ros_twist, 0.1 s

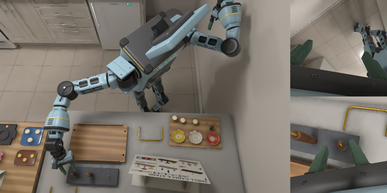R 164 -822 138, 53 -22 -82, -39 -92 0, 47. L 130 476 374, -1 0 -100, 0 -100 0, 110. Base. Camera 591 -582 1378, -34 30 -89, 69 73 -2

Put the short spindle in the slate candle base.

right_twist: {linear: {x: 0.057, y: 0.140, z: 0.126}, angular: {x: 0.00, y: 0.00, z: 0.00}}
right_gripper: {position: 0.047}
left_twist: {linear: {x: 0.000, y: 0.000, z: 0.000}, angular: {x: 0.00, y: 0.00, z: 0.00}}
left_gripper: {position: 0.110}
cmd_vel: {linear: {x: 0.000, y: 0.000}, angular: {z: 0.00}}
